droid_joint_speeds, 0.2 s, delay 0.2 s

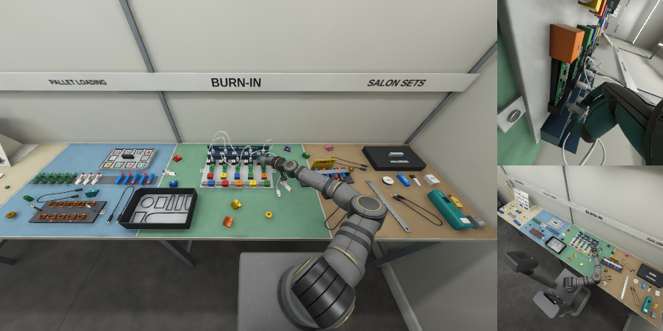R joints 53 90 72 91 -21 2 -138, 659 78 55, 88 2 -47, 3 99 10, 2, tips 17 28 90, 16 47 91, 6 38 53. Torso joints 548. Base. Head 0 48. Camera 19 158 699, 67 0 -74, 0 -100 0

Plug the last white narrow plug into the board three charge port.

[0.00, 0.00, 0.00, 0.00, 0.00, 0.00, 0.00, 1.00, 0.000, 0.000, 0.000, 0.000, 0.000, 0.000, 0.000, 0.000, 0.000, 0.000, 0.000, 0.000, 0.00, 0.00, 0.00]
